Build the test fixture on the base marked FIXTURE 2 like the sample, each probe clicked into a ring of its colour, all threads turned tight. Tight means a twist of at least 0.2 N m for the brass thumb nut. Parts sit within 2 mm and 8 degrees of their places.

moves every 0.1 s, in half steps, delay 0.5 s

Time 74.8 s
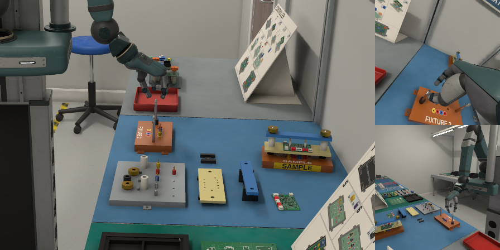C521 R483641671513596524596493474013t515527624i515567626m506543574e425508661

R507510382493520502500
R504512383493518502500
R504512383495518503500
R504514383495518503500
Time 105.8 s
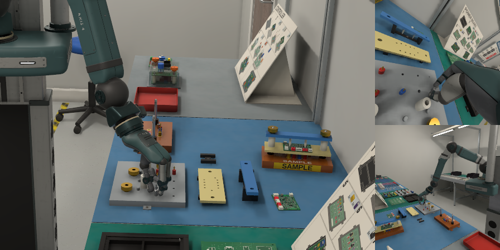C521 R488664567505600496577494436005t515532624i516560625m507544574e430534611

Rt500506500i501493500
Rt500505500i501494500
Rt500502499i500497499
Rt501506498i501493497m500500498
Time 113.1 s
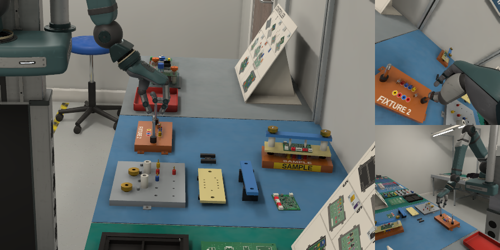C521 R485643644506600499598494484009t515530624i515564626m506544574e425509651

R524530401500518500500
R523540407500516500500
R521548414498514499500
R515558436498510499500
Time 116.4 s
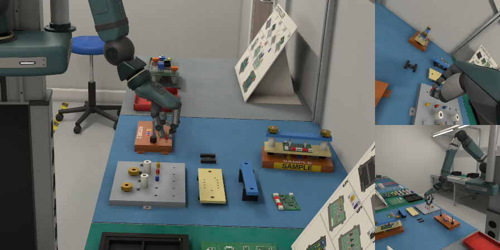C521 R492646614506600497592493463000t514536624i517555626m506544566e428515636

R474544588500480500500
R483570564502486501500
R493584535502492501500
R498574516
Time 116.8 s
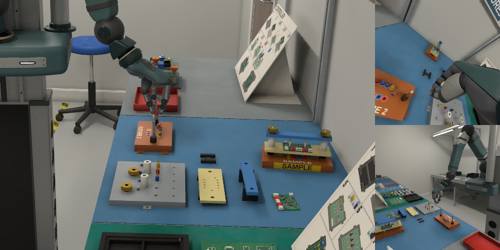C521 R484638637506600498597494478000t515536624i517555626m506545563e420505649

R498550508
R497524503
hold
hold
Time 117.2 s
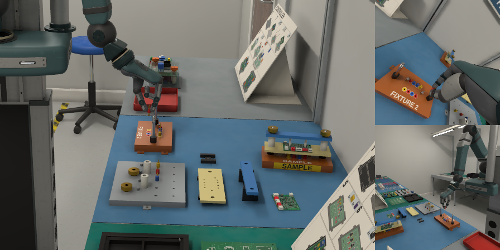C521 R480647651506600499599494490000t515536624i517555626m506545562e427510653

hold
R502502501
R502506501
R501508498
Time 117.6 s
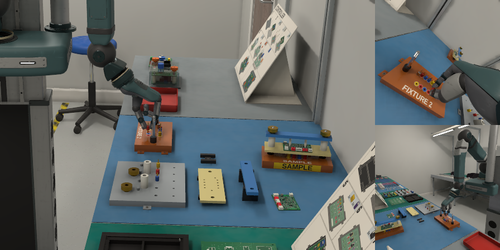C521 R479658653506600499599494491000t515536624i517555626m506545562e437520653

R501508498
R500508500
R500508500
hold
hold
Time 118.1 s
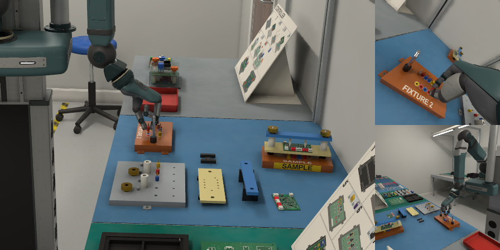C521 R479659653506600500599494491000t515536624i517555626m506545562e438521653

hold
R498504499t504515495i502485494
R498506499t504516494i502484493
R498506499
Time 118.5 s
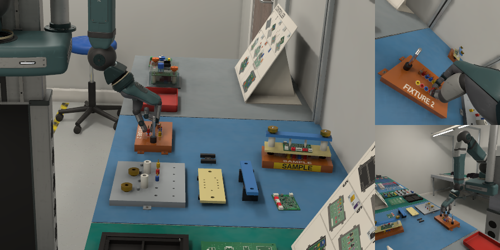C521 R480661653506600499599494491000t515536624i517555626m506545562e439522653

R498508499
hold
hold
hold
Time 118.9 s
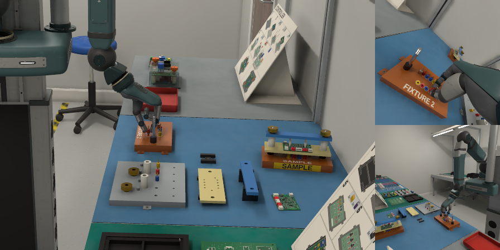C521 R479661653506600499599494491000t515536624i516555626m506545562e439523653

R498502499t501508498i501492497
R498500499t500499500i500499500
Rt500498500i500502500
R500500500t500496500i499504500
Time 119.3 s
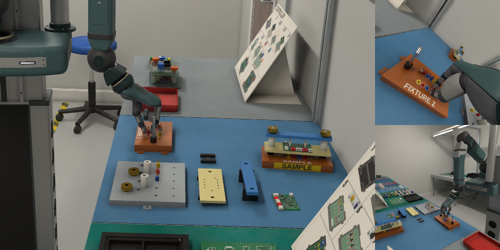C521 R479661653507600499599493491000t516537624i516555625m506545562e440523653

R500494500t500495500i499507499m500500502
R498484499t500494500i499508499m500497504
R491476502t499498500i499505500m500499505
R483474502m500499508
R481480503i500499501
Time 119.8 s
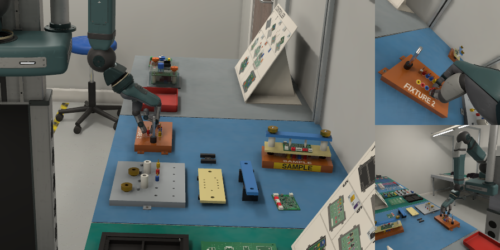C521 R479661653506600499599494491001t516535624i516556626m506545562e439523653

R483488502m500500505
R489494501i500499500
Rm500500502
hold
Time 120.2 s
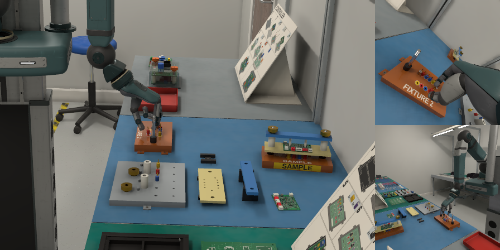C521 R479658653506600500599494491009t516530624i515564625m506543566e437520653

hold
R498504499
R496508499
R496508499
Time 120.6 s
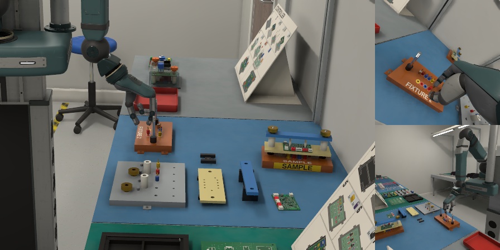C521 R475655654506600500599494491008t515530624i515563626m506543573e434517653

R498506499
R500504500
R504504501
hold
hold
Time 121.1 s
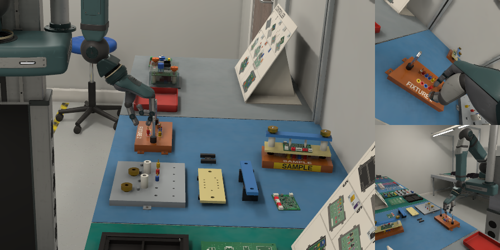C521 R475656654506600500599494491008t515530624i515563626m506543574e435518653

hold
hold
R498508499i500502500
R498512499
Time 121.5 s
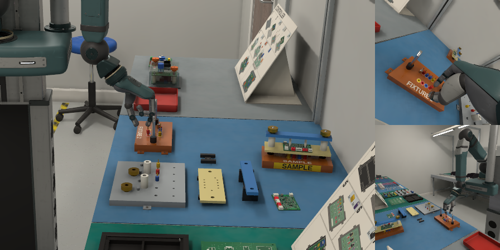C521 R475656654507600500599493491007t515530624i515562625m506543574e435518653

R500516500
R500518500
R498518499i499505502
Ri499506503
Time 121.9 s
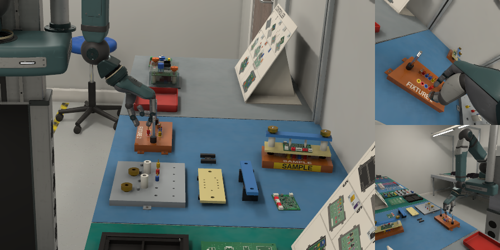C521 R475657654507600500599493491007t515530624i515562625m506543574e435518653

Ri499508503
Ri498509503
Ri498510503
R499518498
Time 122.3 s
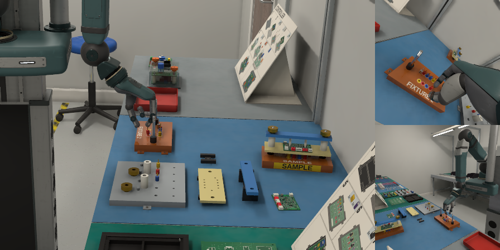C521 R476657654508600500599492491006t515530624i516560623m506543574e436519653

R501520496i498511503
hold
hold
R498504499
R496494499i499507501
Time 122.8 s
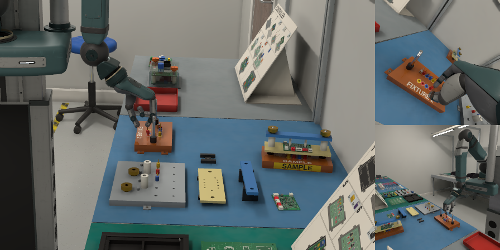C521 R475657654508600500599492491006t515530624i516560624m506543574e436519653

R498470499
R501444496i500499499
R503428474499506502500i501495499
R510426447500514500500i501494499
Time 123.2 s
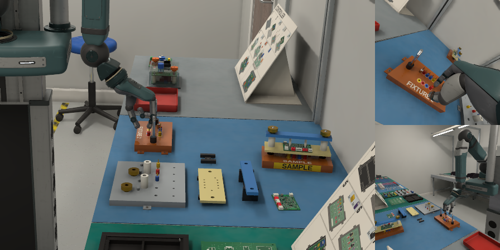C521 R475658654508600499599492491008t515530624i515564626m506543574e437519653

R517448422500520500500
R519474404500524500500
R520494394499526502500
R519508389499526502500
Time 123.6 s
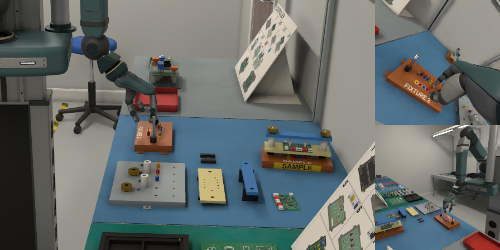C521 R475650653506600499599494491010t515530624i514568626m506543574e427510653

R519518389498524499500
R519524391498522499500
R518532393498520499500
R518536395498520499500
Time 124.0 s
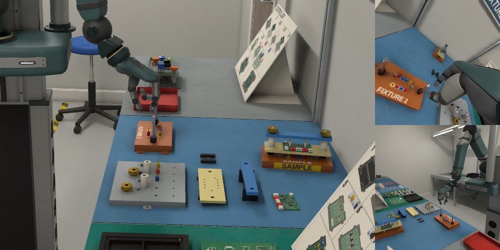C521 R478640638506600499597493477008t515530624i515564626m506543574e420506648

R517542397498518499500
R516548401498516499500
R511556418498514499500
R507558442498510499500
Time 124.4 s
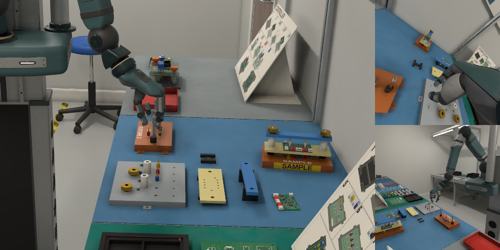C521 R483644613505600498591494459008t515530624i515563626m506543574e424512634

R502552468
R499542487
R499524498
hold
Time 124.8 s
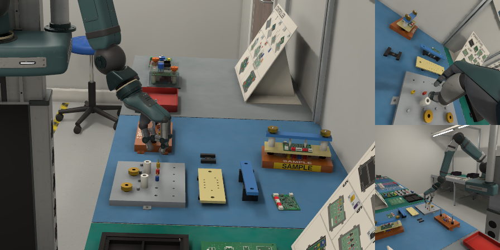C521 R487652594505600497585494448008t515530624i515563626m506543574e428520625

hold
hold
Rt500503501i500493500
hold
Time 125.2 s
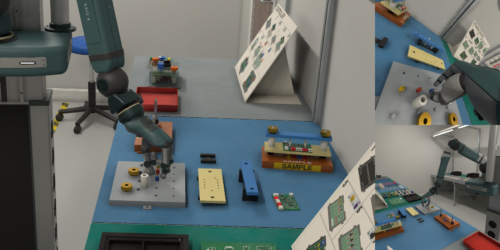C521 R488663586504600497583494445008t515530624i515563626m506543574e433530619

Rt500504500i501493499
Rt500506500i501493500
Rt500506500i501494500
Rt500502499i500498499
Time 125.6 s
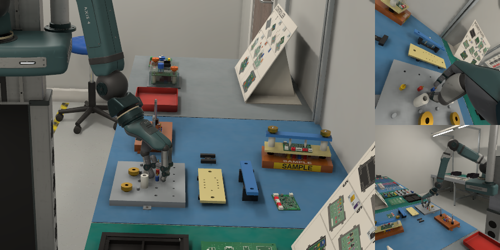C521 R488664586505600496583494445007t515531624i515563626m506543574e433531618

Rt501505498i501493497m500500499
Rt501510496i502489495m500500497
R498494501t501513496i502490495
R498478501t501512496m500500497
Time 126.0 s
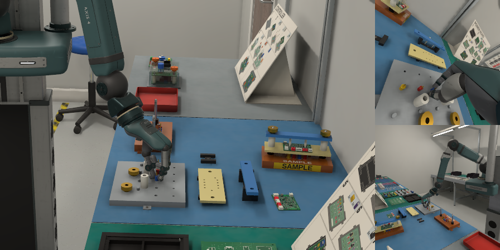C521 R488664586505600496583494445000t515535625i516556627m506543574e433531618

R496464514500498500500m500500497
R495456534500494500500m500500497
R493452558500490500500t502510497i502489496m500500497
R490450576500488500500
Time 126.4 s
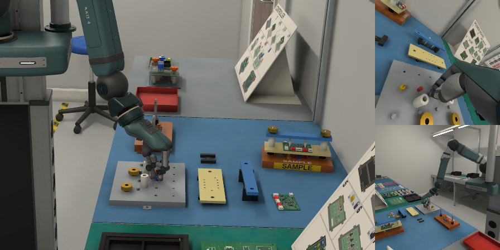C521 R488664586505600496583494445000t515535624i516554626m506543572e433531618

R489450588500484500500m500500497
R490454593502482501500
R489458596502482501500m500500497
R490462599502480501500
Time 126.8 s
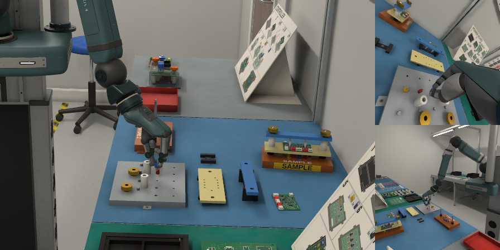C521 R487654593505600496585494448000t515536624i516555625m506543568e429522624

R490466601502480501500
R487472602502478501500m500501499
R489482605500476500500
R489494605500474500500
